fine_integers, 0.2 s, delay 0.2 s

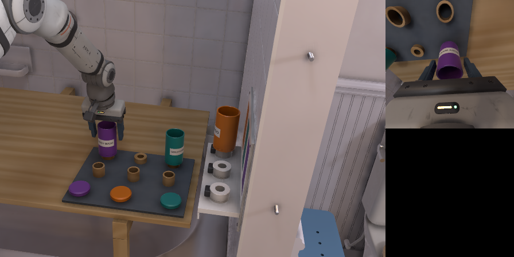R 753 22 88, 23 5 -97, -21 98 0, 69. Base. Camera -177 -507 735, 83 24 -50, 32 -95 7
75334,2157,8818,-3056,28861,324,6911,0,0,0

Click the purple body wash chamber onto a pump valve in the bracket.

75333,2143,8814,-3051,28852,322,4311,26,0,0
